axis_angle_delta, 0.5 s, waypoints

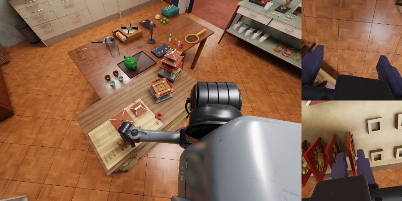R 356 -240 871, 0 0 -100, -65 -76 0, 20. L 321 480 1028, 0 0 -100, 0 -100 0, 94. Base. Head -80 60. Camera 172 -65 1772, 9 -49 -87, -98 -18 0

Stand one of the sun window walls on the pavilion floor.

right position: -0.1 0.0 0.0; gripper: 0.0
left position: 0.0 0.0 0.0
base: 0.0 0.0 0.0
head: 0.1 0.0
